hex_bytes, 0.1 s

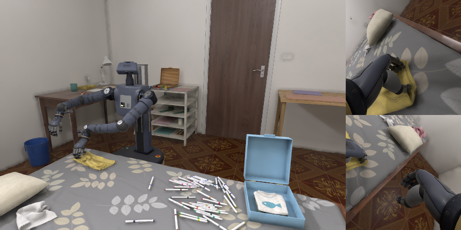R -937 624 1624, -1 100 0, -16 -1 -99, 34, tips 15 22 124, 21 71 125, 4 71 125, -13 72 122, -27 74 109. L -735 775 1530, 9 99 -6, 49 1 87, 52, tips 15 -13 125, 21 -80 126, 4 -81 125, -13 -79 122, -27 -81 109. Base. Camera 791, 0 28 96, 100 0 0

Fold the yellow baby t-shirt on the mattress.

800800800800800800A44800800800800800800800800800800800800800800800800800800800800800C038027AC7EC7FF8327F58038247F9800800800800800800800800800
